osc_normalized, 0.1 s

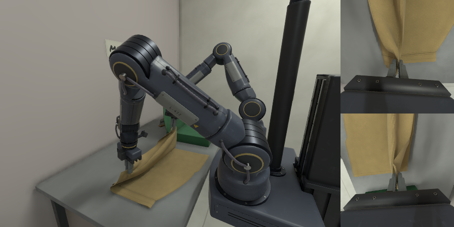R 481 -178 180, 15 2 -99, 99 8 15, 4. L 502 192 104, 15 -3 -99, -97 21 -15, 7. Base. Camera 43 620 520, 48 -84 -27, -87 -49 -2

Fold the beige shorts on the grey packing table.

[-0.047, -0.005, -0.043, 0.005, -0.024, 0.049, 0.98, -0.023, -0.004, -0.017, -0.007, -0.021, -0.043, 0.86, 0.000, 0.000, 0.000]
